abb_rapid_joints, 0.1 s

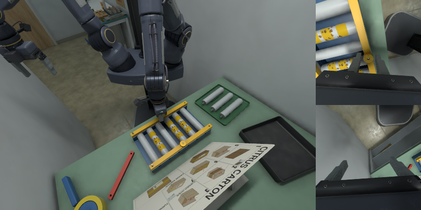R joints 15 -2 -4 101 -20 75 -15, 341 -392 1129, 0 0 -100, 0 100 0, 110. L joints -43 53 -35 111 18 30 107, 412 88 878, 0 -1 -100, -97 -25 0, 36. Torso joints 565. Base. Camera 810 135 1454, -63 -8 -78, -1 100 -9
T_ROB_R: MoveAbsJ [15.4,-2.0,-3.6,101.2,-19.7,75.0,-14.8], vmax, fine, tool0;
T_ROB_R: g_MoveTo 110.0;
T_ROB_L: MoveAbsJ [-43.4,52.7,-35.5,111.0,18.0,30.1,106.8], vmax, fine, tool0;
T_ROB_L: g_MoveTo 35.7;
Set_torso [564.7];
Set_base [0.0,0.0,0.0];

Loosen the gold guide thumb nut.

T_ROB_L: MoveAbsJ [-40.3,51.3,-31.6,110.7,11.1,29.6,93.9], vmax, fine, tool0;
